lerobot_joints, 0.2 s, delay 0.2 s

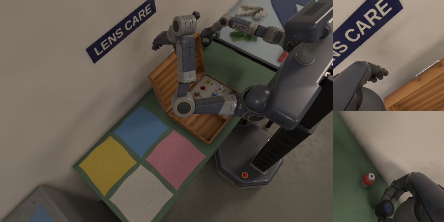R joints 38 59 -64 55 62 -56 -20, 661 -257 45, 0 0 -100, 91 42 0, 24, tips 15 25 125, 24 64 126, 6 64 125, -10 40 59, -21 40 54. L joints 38 103 -36 78 66 -116 29, 519 243 486, 0 0 -100, -100 0 0, 96, tips 15 12 123, 21 -106 124, 4 -106 125, -13 -107 122, -28 -104 102. Torso joints 576. Base. Camera -4 732 1224, 39 -29 -87, -74 -66 -11
{"right_j1.pos": 38.4, "right_j2.pos": 59.1, "right_j3.pos": -63.5, "right_j4.pos": 55.3, "right_j5.pos": 61.8, "right_j6.pos": -55.6, "right_j7.pos": -19.7, "right_grip.pos": 25, "right_thumb_x.pos": 14.6, "right_thumb_y.pos": 24.8, "right_thumb_z.pos": 124.5, "right_index_x.pos": 24.3, "right_index_y.pos": 63.8, "right_index_z.pos": 125.9, "right_middle_x.pos": 6.1, "right_middle_y.pos": 64.0, "right_middle_z.pos": 125.4, "right_ring_x.pos": -9.8, "right_ring_y.pos": 40.5, "right_ring_z.pos": 59.4, "right_little_x.pos": -21.1, "right_little_y.pos": 39.6, "right_little_z.pos": 54.2, "left_j1.pos": 38.5, "left_j2.pos": 103.3, "left_j3.pos": -35.6, "left_j4.pos": 78.0, "left_j5.pos": 65.6, "left_j6.pos": -115.6, "left_j7.pos": 28.8, "left_grip.pos": 100, "left_thumb_x.pos": 15.1, "left_thumb_y.pos": 12.0, "left_thumb_z.pos": 123.1, "left_index_x.pos": 21.1, "left_index_y.pos": -105.7, "left_index_z.pos": 124.2, "left_middle_x.pos": 4.0, "left_middle_y.pos": -106.2, "left_middle_z.pos": 125.3, "left_ring_x.pos": -12.5, "left_ring_y.pos": -106.9, "left_ring_z.pos": 121.5, "left_little_x.pos": -28.1, "left_little_y.pos": -104.4, "left_little_z.pos": 102.2, "t1.pos": 576.0, "forward.pos": 0.0, "left.pos": 0.0, "turn_left.pos": 0.0}

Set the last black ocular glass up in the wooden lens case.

{"right_j1.pos": 39.0, "right_j2.pos": 61.1, "right_j3.pos": -62.5, "right_j4.pos": 58.0, "right_j5.pos": 61.7, "right_j6.pos": -58.9, "right_j7.pos": -17.5, "right_grip.pos": 10, "right_thumb_x.pos": 15.7, "right_thumb_y.pos": 34.3, "right_thumb_z.pos": 122.8, "right_index_x.pos": 23.2, "right_index_y.pos": 57.7, "right_index_z.pos": 124.3, "right_middle_x.pos": 6.1, "right_middle_y.pos": 61.8, "right_middle_z.pos": 124.6, "right_ring_x.pos": -9.8, "right_ring_y.pos": 41.3, "right_ring_z.pos": 57.8, "right_little_x.pos": -21.1, "right_little_y.pos": 40.6, "right_little_z.pos": 52.2, "left_j1.pos": 38.5, "left_j2.pos": 103.3, "left_j3.pos": -35.6, "left_j4.pos": 78.0, "left_j5.pos": 65.6, "left_j6.pos": -115.7, "left_j7.pos": 28.8, "left_grip.pos": 100, "left_thumb_x.pos": 15.1, "left_thumb_y.pos": 12.0, "left_thumb_z.pos": 123.1, "left_index_x.pos": 21.1, "left_index_y.pos": -105.7, "left_index_z.pos": 124.2, "left_middle_x.pos": 4.0, "left_middle_y.pos": -106.2, "left_middle_z.pos": 125.3, "left_ring_x.pos": -12.5, "left_ring_y.pos": -106.9, "left_ring_z.pos": 121.5, "left_little_x.pos": -28.1, "left_little_y.pos": -104.4, "left_little_z.pos": 102.2, "t1.pos": 576.1, "forward.pos": 0.1, "left.pos": 0.0, "turn_left.pos": 0.0}
